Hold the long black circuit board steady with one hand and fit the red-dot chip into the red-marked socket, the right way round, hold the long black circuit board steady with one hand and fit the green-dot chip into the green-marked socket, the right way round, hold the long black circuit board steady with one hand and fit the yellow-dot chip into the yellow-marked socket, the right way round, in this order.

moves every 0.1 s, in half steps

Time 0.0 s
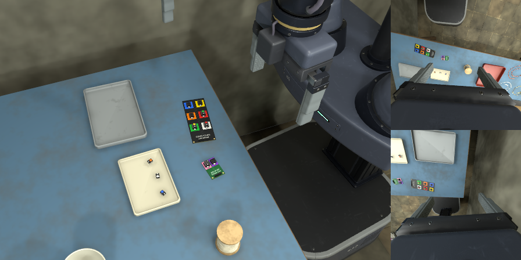C553 R480633426500600500453500588110e544557469 L532618352500600500547500412110e610557356

R502498501500500500460 L502498501500500500460
R509504491500502500460 L497502505504494497460
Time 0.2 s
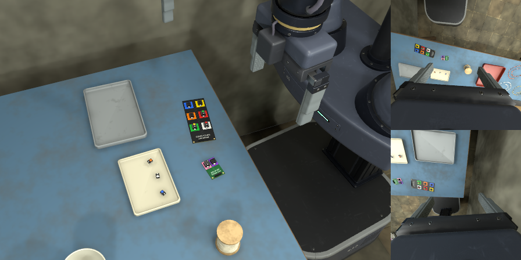C553 R481633426500600500453500588110e544557469 L532618352500600500548500412110e610557356

R520514476500506500460 L491510515511486496460
R532528460500510500500 L482522525519476493500
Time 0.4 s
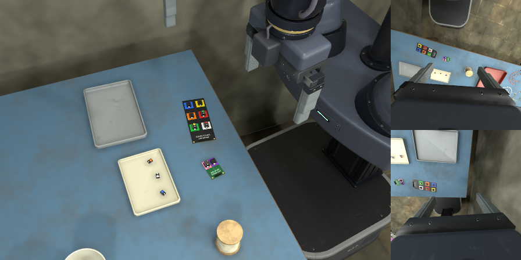C553 R483635423500600500455500590093e544557468 L530620354502600506554504416104e608557356

R543542447500514500460 L475532530525468490500
R550556437500516500460 L468544536531462486460
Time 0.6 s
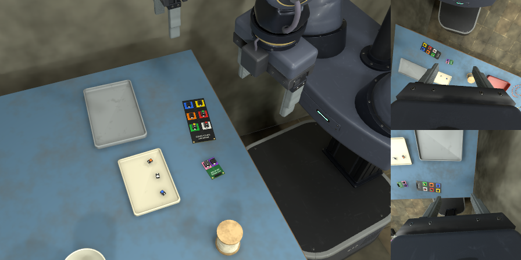C553 R488641416500600500461500592064e544557465 L527624358506598517565509425075e603558355

R554566433500518500460 L466552539534458485460
R552570436500518500460 L466554539534456485473
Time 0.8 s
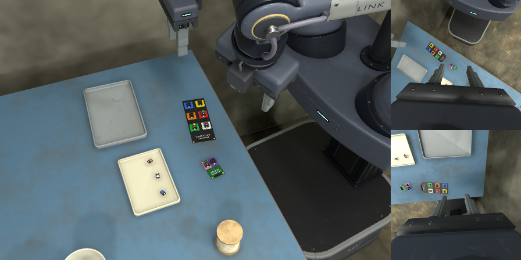C553 R494649409500600501467499594036e545557460 L523630362508595530577513438047e597560354

R551574438499518502500 L467556542534454485500
R548576441497514501500 L468562540536454484500
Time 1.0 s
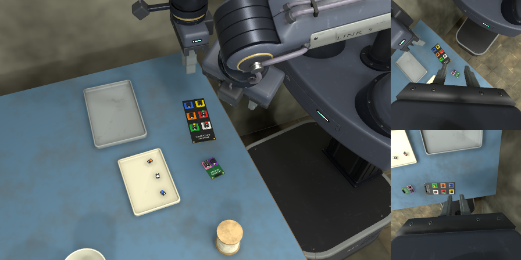C553 R499657402500600501473499596017e545558453 L519637366507590544588515454041e591563352

R541572451498510499500 L469562538535456486500
R530562464498508499500 L470564536534456485500
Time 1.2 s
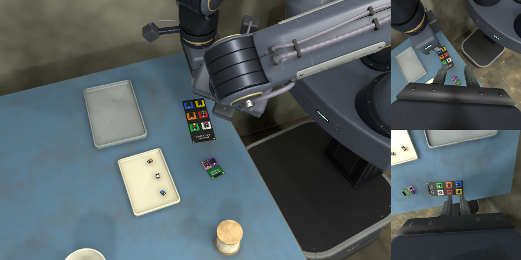C553 R503665397500600501477500597017e545560446 L515644370504583556595515472041e586566350

R524550474500506500500 L472564536534454485500
R517538482 L470568535534454485500
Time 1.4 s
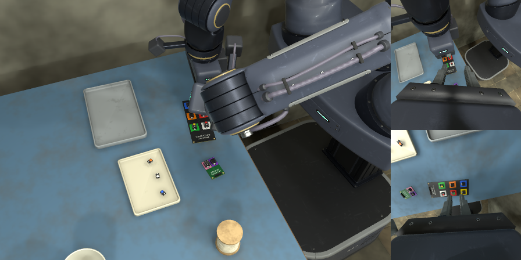C553 R505671394500600501479499598017e544562441 L512652374498574567599511491041e582569347

R509524491 L474568532530460488500
R504512497 L477566531527466490500
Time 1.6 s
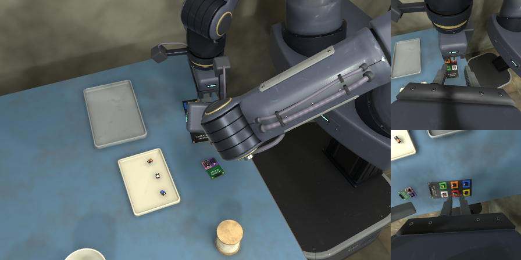C553 R506673393500600501479499598017e544563439 L509659377491567574600506506041e578573345

L478562527521472492500
L483556521514480493500
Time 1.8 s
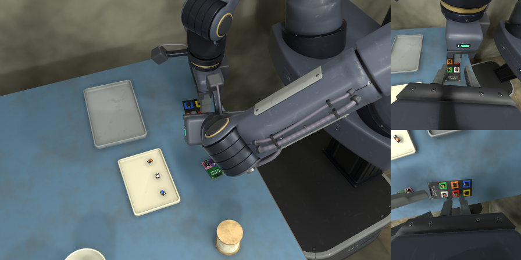C553 R506673393500600501479500598017e544564439 L507666380486561578599502516041e574577342

L491544515509488495500
L495532511505492498500
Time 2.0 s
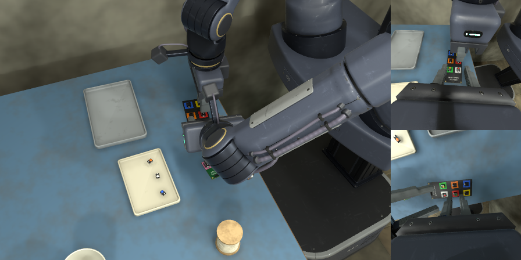C553 R506673393500600500479500598017e544563439 L505671381484559579598499520041e571581340

L497520507
L498510504
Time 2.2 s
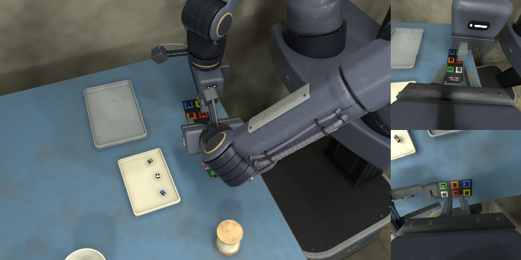C553 R506673393500600500479500598017e544563439 L505673382483559579598500521041e570582340

hold
hold
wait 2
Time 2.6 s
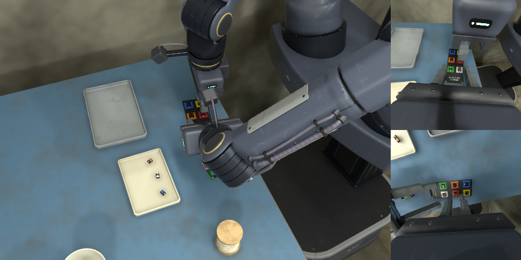C553 R506673393500600500479500598017e544563439 L505673382483559579598500521041e570582340

hold
R501498503 L503498504
hold
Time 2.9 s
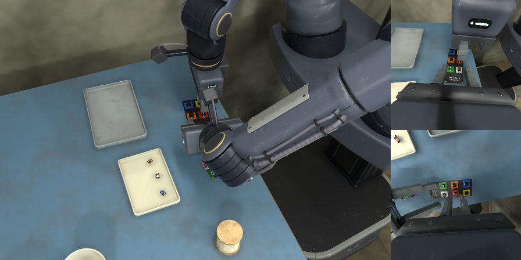C553 R506673393500600500479500598017e544563439 L505673382483559579598500521041e570582340

hold
R502500501 L502500501
R502510501 L501510503
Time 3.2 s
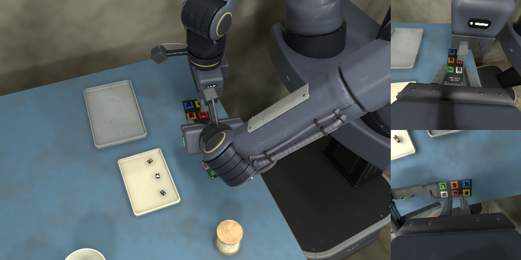C553 R506673393500600500479500598017e544563439 L505673382483559579598500521041e570582340

R502520501 L497518505
R502520501 L497516505
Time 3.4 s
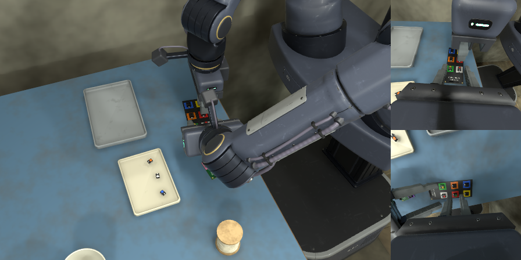C553 R506675393500600500479500598017e543564438 L505675383483559579598500521041e569584339

R502518501 L500512504
R502512501
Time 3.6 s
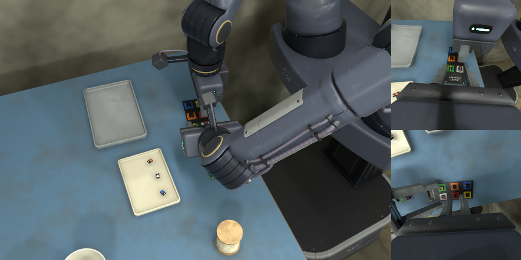C553 R506677393500600501479500598017e542565437 L505676383483559579598500521041e568584339

R502506501
R502502501
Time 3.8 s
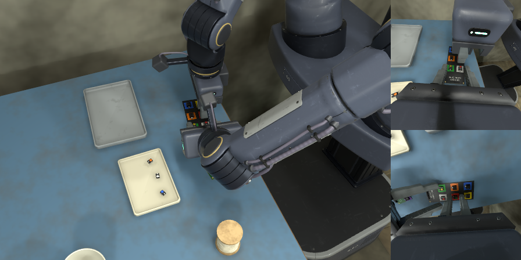C553 R506678393500600500479500598017e542565436 L505677383483559579598500521041e568585339

hold
hold
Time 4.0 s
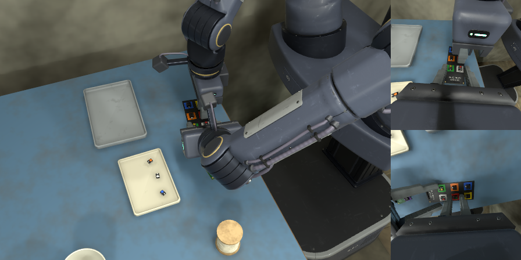C553 R506678393500600500479500598017e542565436 L505677383483559579598500521041e568585339

R502498501499500502483 L500504500
L500510500
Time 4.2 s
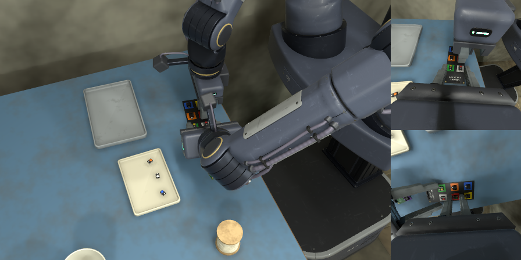C553 R506678393500600500479500598017e542565436 L505678383483559579598500521041e568585339

L500512500
L500510500
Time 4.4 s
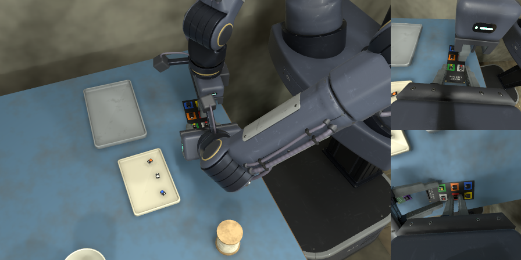C553 R506678393499600500479500598009e542565436 L504678383483558579598500521041e567586339

L503516499
L503520499
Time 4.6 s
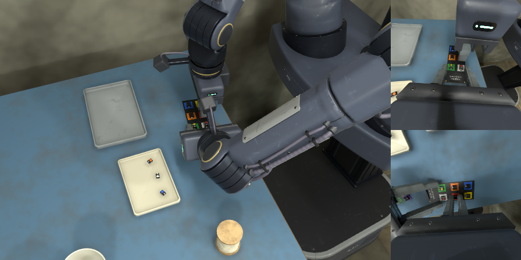C553 R506678393499600500479500598009e542565436 L504678383483558580598500521041e567586338

hold
hold
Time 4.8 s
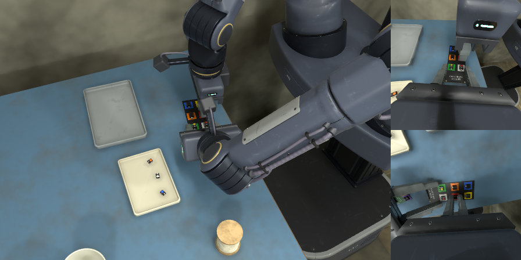C553 R506678393499600500479500598009e542565436 L504678383483557580598500521041e567586338

hold
R499494502
R501488503
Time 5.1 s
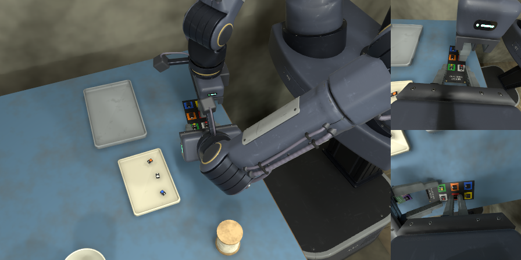C553 R506678393500600500479500598009e542565436 L504678383483557580598500521041e567587338

R513482506 L504520500
R524486509
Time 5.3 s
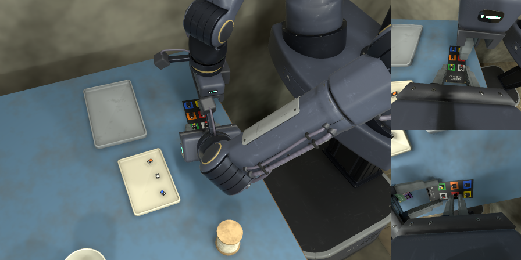C553 R507676393499600500479500598009e543564438 L504678383483557580598500521041e567587338

R528498511
R525508512
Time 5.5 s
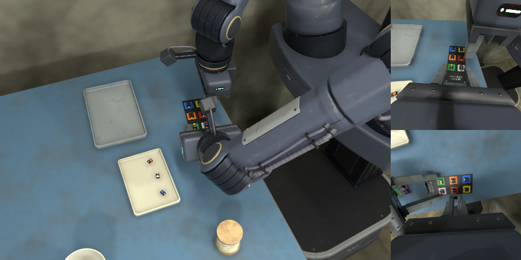C553 R510676394499600500479500598009e545563439 L504678383483557580598500521041e567587338

R516512508
R505512503
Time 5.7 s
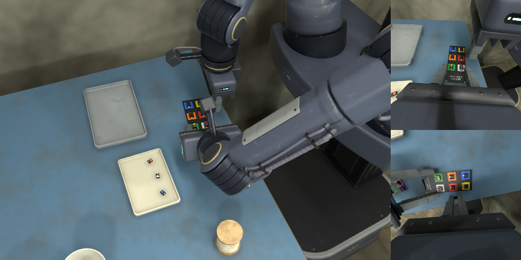C553 R512677395499600500479500598009e546563439 L504678383483557580598500521041e567587338

R500510500
R500504500
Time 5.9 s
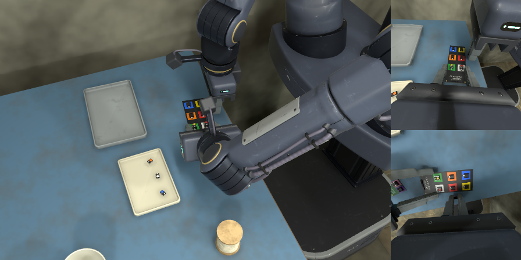C553 R512679395499600500479500598009e545563438 L504678383483557580598500521041e567587338

hold
R501500503
hold
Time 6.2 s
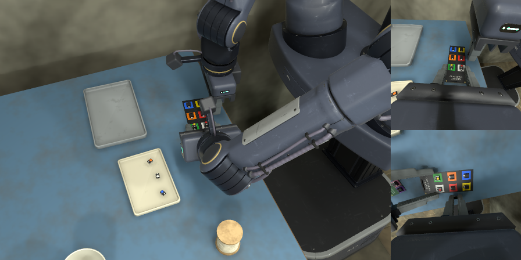C553 R512679395499600500479500598009e545563438 L504678383483557580598500521041e567587338

hold
R500500500500500500510
R500500500500500500508
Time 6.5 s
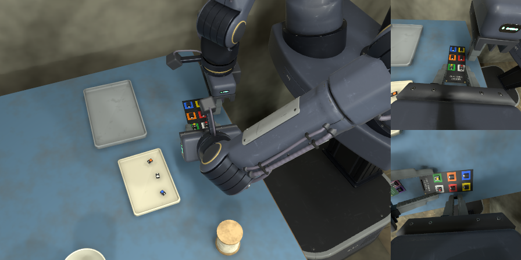C553 R512679395499600500479500598009e545564438 L504678383483557580598500521041e567587338

hold
hold
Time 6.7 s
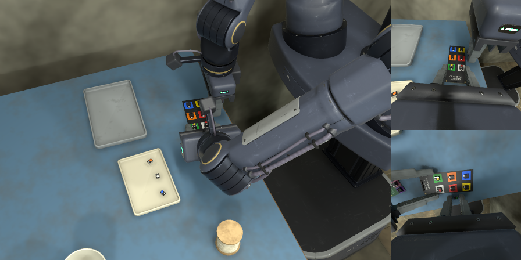C553 R512679395500600500479500598017e545564438 L504678383483557580598500521041e567587338

R502496501
R501490503
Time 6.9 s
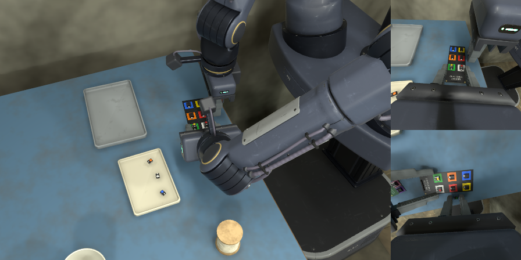C553 R512679395500600500479500598017e545564438 L504678383483557580598500521041e567587338

R499484502
R488484492
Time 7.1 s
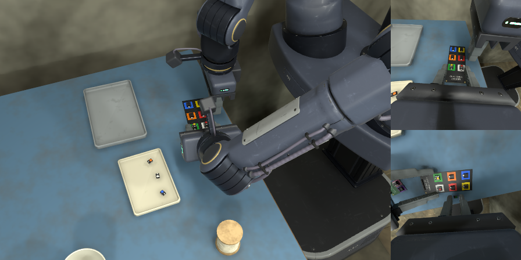C553 R512677395500600500479500598017e546563439 L504678383483557580598500521041e567587338

R479486483e496506489
R470492479e491512482
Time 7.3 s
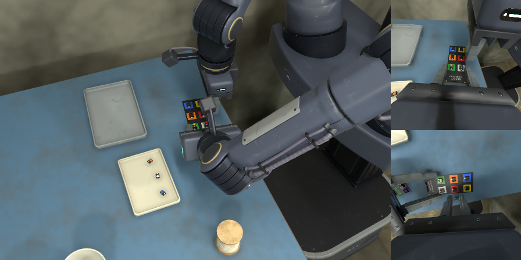C553 R510676393500600500479500598017e545563438 L504678383483557580598500521041e567587338

R470498475e485516480
R485506466e489518473
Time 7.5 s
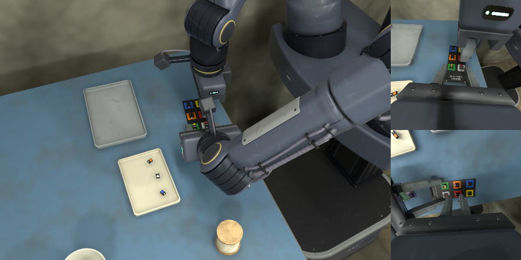C553 R506676391500600500479500598017e543565436 L504678383483557580598500521041e567587338

R500510458e497518468
R505510471e500514476
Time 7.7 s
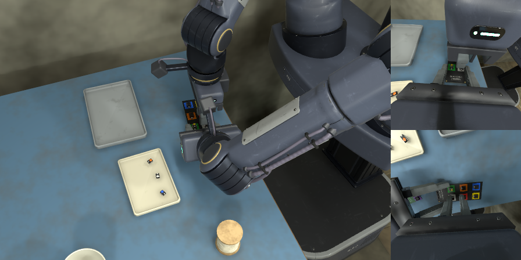C553 R506677386500600500479500598017e543567432 L504678383483557580598500521041e567587338

R502506490e498506490
R500504500498500499500e497502496
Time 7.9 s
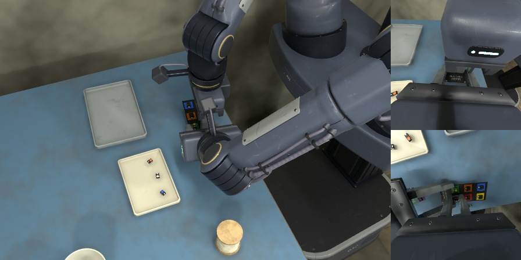C553 R506678384500600500479500598017e543568431 L504678383483557580598500521041e567587338

R501504503
hold
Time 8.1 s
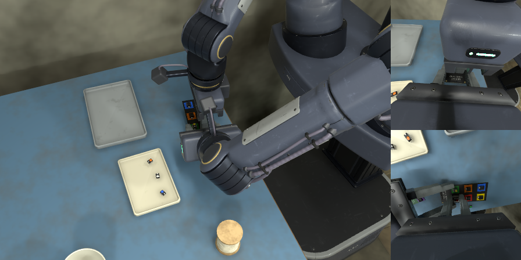C553 R506678385500600500479500598017e543568431 L504678383483557580598500521041e567587338

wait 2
R499500502500500500483
R499502502
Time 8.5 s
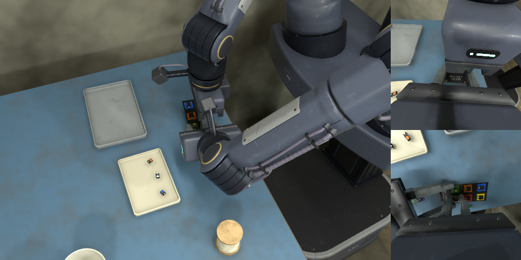C553 R506678385500600500479500598017e543568431 L504678383483557580598500521041e567587338

hold
hold
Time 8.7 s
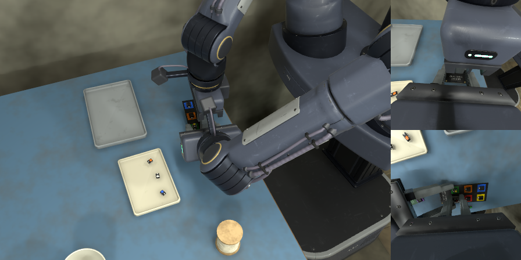C553 R506679385500600500479500598016e543568430 L504678383483557580598500521041e567587338

hold
hold
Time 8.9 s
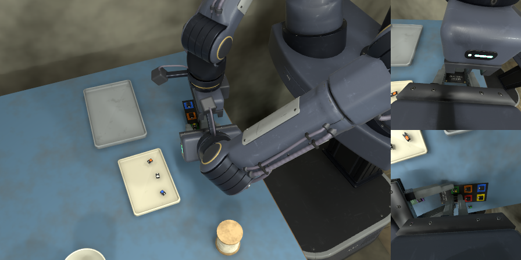C553 R506679385500600500479500598009e543568430 L504678383483557580598500521041e567587338

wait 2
R500492500
R499488502
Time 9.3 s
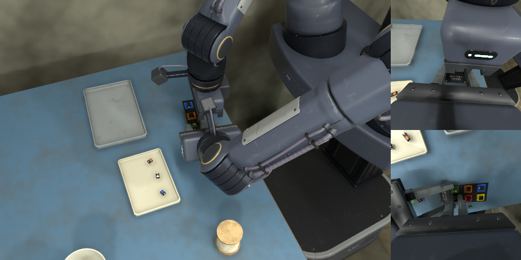C553 R506678385500600500479500598009e543568431 L504678383483557580598500521041e567587338

R498484508
R499486517
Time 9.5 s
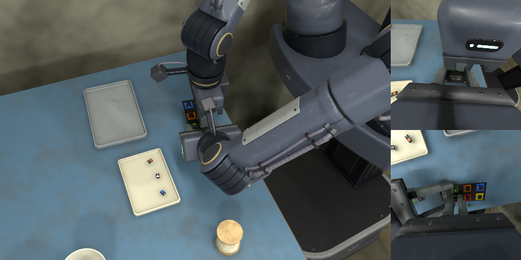C553 R506677385500600500479500598009e543567432 L504678383483557580598500521041e567587338

R496490527
R494498532
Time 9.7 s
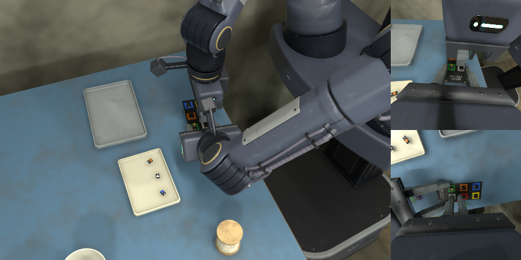C553 R505675388500600500479500598009e543566434 L504678383483557580598500521041e567587338

R495502529
R497506521
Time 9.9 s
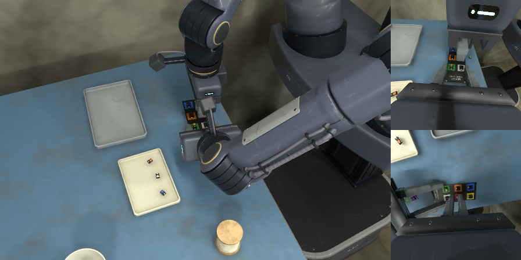C553 R505676391500600500479500598009e543565436 L504678383483557580598500521041e567587338

R498508513
R499506506
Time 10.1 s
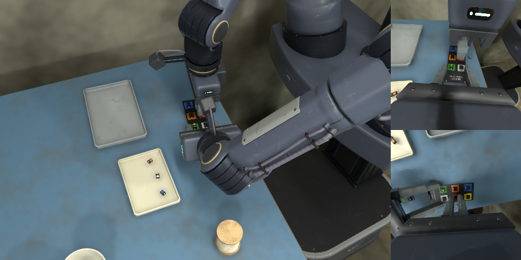C553 R505677393500600500479500598009e542565436 L504678383483557580598500521041e567587338

hold
hold
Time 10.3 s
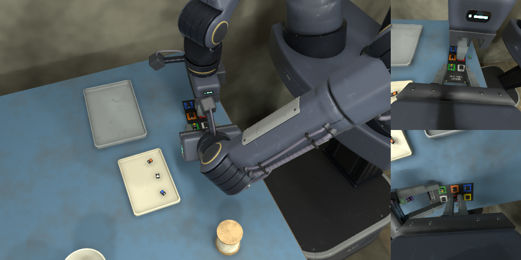C553 R504677393500600500479500598009e542565436 L504678383483557580598500521041e567587338

R500500500
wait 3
R502502501
